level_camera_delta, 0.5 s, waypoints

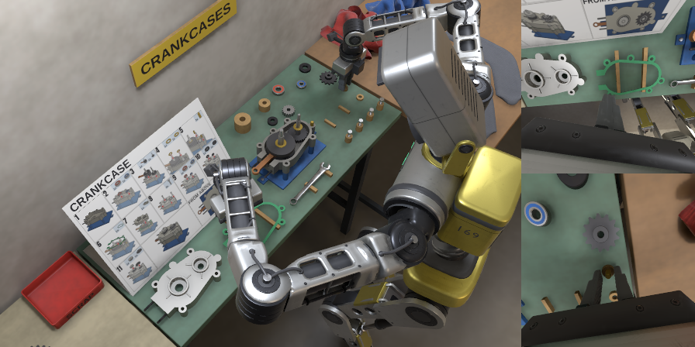R 259 1258 1187, 0 100 0, 65 0 76, 22. L -58 1150 636, 0 100 0, 86 0 51, 0. Base. Camera 1282, 0 83 56, 100 0 0

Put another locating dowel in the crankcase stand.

R500492500500500500478 L500500500 B500500500
